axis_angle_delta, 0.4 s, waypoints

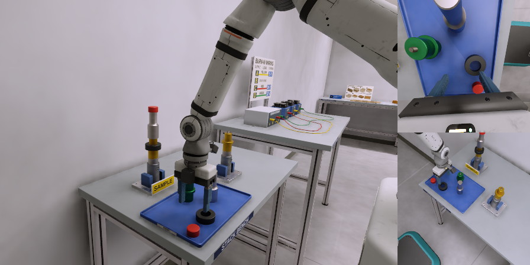R 568 77 54, -1 0 -100, -99 -14 1, 73. Base. Camera 170 548 417, 62 -75 -24, -76 -65 5

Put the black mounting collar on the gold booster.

position: -1.5 -1.0 0.8
